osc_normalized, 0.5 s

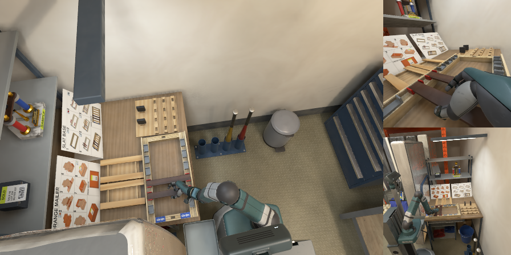R 309 478 61, -17 74 -65, 97 23 1, 27, tips 16 17 124, 15 77 125, 7 43 71. Base. Camera 14 342 1640, 40 -3 -91, -15 -99 -3

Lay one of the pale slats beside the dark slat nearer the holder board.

[0.237, 0.471, 0.100, -0.021, -0.015, 0.023, 0.50, -0.004, 0.016, -0.001, 0.002, -0.010, 0.000, -0.001, -0.002, 0.012, 0.000, 0.000, 0.000]
